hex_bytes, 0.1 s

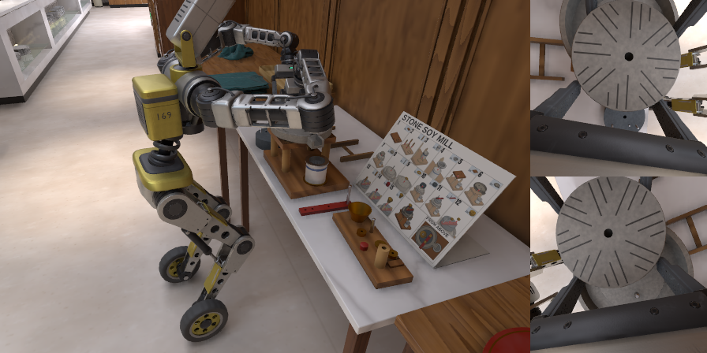R 121 462 1176, -7 92 39, 99 0 15, 110. L 103 461 1287, 6 92 -39, -99 -1 -16, 110. Base. Camera 697, 0 54 84, 100 -1 0

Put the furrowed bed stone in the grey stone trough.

7468327A98008008000118B07C985F800800800000800800800
